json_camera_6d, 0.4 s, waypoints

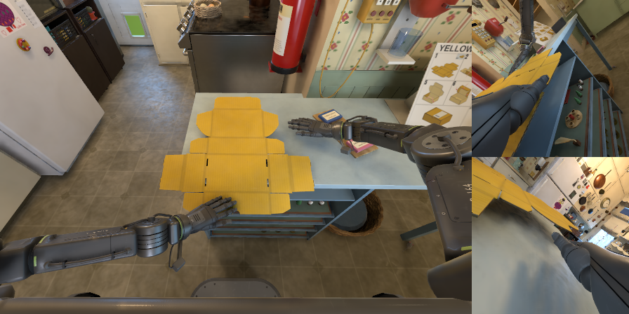R 270 -68 742, -34 39 85, -79 -61 -4, 24, tips 47 87 62, 22 119 83, 4 129 85, -15 122 82, -34 103 71. L -65 209 582, 24 44 86, -79 61 -8, 23, tips 47 -87 62, 22 -117 86, 4 -129 85, -14 -122 81, -34 -103 72. Base. Head 0 52. Camera 1343, 0 -60 -80
{"right": {"position": [0.270, -0.068, 0.742], "rotation": [-0.504, 0.689, -0.521, -0.793, -0.608, -0.037], "gripper": 0.024, "thumb": [0.047, 0.087, 0.062], "index": [0.022, 0.119, 0.083], "middle": [0.004, 0.129, 0.085], "ring": [-0.015, 0.122, 0.082], "little": [-0.034, 0.103, 0.071]}, "left": {"position": [-0.065, 0.209, 0.582], "rotation": [0.562, 0.663, -0.496, -0.791, 0.607, -0.085], "gripper": 0.023, "thumb": [0.047, -0.087, 0.062], "index": [0.022, -0.117, 0.086], "middle": [0.004, -0.129, 0.085], "ring": [-0.014, -0.122, 0.081], "little": [-0.034, -0.103, 0.072]}, "base": [0.000, 0.000, 0.000], "head": [0.002, 0.909]}

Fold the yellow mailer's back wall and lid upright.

{"right": {"position": [0.200, -0.068, 0.748], "rotation": [-0.442, 0.713, -0.544, -0.813, -0.575, -0.093], "gripper": 0.024, "thumb": [0.046, 0.087, 0.062], "index": [0.022, 0.121, 0.080], "middle": [0.004, 0.129, 0.085], "ring": [-0.014, 0.121, 0.082], "little": [-0.034, 0.103, 0.071]}, "left": {"position": [-0.065, 0.210, 0.585], "rotation": [0.563, 0.661, -0.496, -0.791, 0.606, -0.089], "gripper": 0.023, "thumb": [0.047, -0.087, 0.062], "index": [0.023, -0.120, 0.082], "middle": [0.004, -0.128, 0.086], "ring": [-0.016, -0.121, 0.083], "little": [-0.034, -0.103, 0.072]}, "base": [0.000, 0.000, 0.000], "head": [0.001, 0.908]}
